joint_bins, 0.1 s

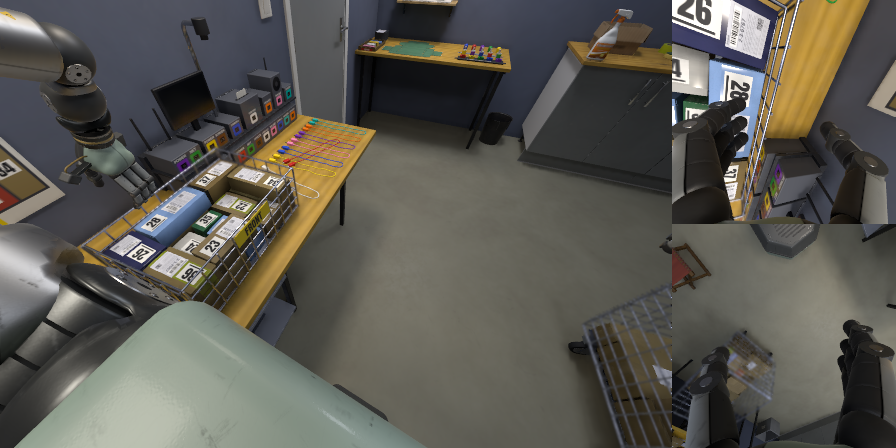R joints 165 38 -141 108 -84 51 75, 437 -304 396, 0 0 -100, 48 88 0, 126, tips 0 -75 145, 23 74 147, 0 74 147, -23 74 147. L joints 12 133 -40 106 -64 15 22, 262 713 232, -10 33 -94, -30 89 35, 85, tips 0 52 145, 23 -51 147, 0 -51 147, -23 -51 146. Torso joints 691. Base. Head 29 49. Camera 121 39 615, 58 32 -75, 48 -88 0

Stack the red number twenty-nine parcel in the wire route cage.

128 128 128 128 128 128 128 255 128 128 128 128 128 128 128 128 128 128 128 128 136 126 115 113 130 142 119 174 128 128 128 128 128 128 128 128 128 128 128 128 128 128 128 128 128 128
